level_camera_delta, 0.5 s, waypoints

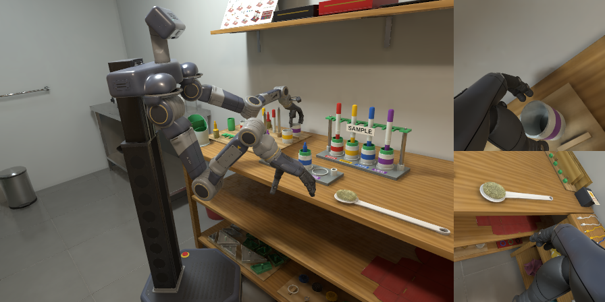R 163 471 830, 0 100 0, 100 0 -9, 96, tips 15 -12 123, 21 106 124, 4 106 125, -13 107 122, -28 104 102. L 368 517 1711, 0 100 0, -76 0 -65, 72, tips 15 -3 125, 24 -90 126, 7 -91 126, -10 -40 66, -21 -39 59. Base. Camera 602, -3 36 93, 100 9 0

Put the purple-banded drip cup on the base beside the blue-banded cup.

R500500500500500500500 L500512500500500500489t500492500i500508500m500508500r500500500l500500500 B500500500
